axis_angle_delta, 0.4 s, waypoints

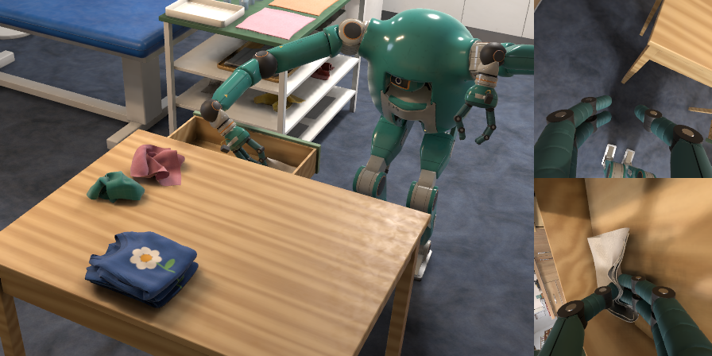R 615 -322 694, -1 76 -65, -1 -65 -76, 0, tips 0 -11 146, 12 2 147, -12 2 147. L 510 292 920, 42 0 -91, 30 -94 14, 30, tips 0 24 145, 12 -23 147, -12 -23 147. Base. Camera 2437 580 1978, -75 -36 -55, -45 89 2

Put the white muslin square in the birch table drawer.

right position: 0.0 -2.2 -0.2; rotation: 0.97 -0.20 -0.16 2.0; thumb: 0.0 1.6 -0.8; index: 0.0 -1.3 -0.7; middle: 0.0 -1.3 -0.6
left position: 0.0 0.0 0.0; gripper: 3.0; thumb: 0.0 0.1 0.0; index: 0.0 -0.1 0.0; middle: 0.0 0.0 0.0
